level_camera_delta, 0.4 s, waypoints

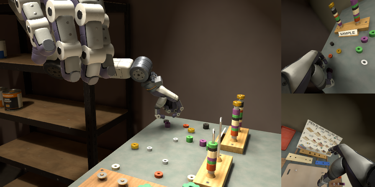R -74 32 258, 0 100 0, 69 0 -72, 96, tips 15 -12 123, 21 106 124, 4 106 125, -13 107 122, -28 104 102. L 103 349 948, 0 100 -1, -92 -1 -38, 18, tips 17 -24 106, 17 -70 108, 6 -44 74, -10 -41 66, -22 -40 59. Camera 387, 0 25 97, 100 0 0

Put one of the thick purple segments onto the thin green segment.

R500500500 L499511520501500500501t500500500i500500500m500500500r500500500l500500500
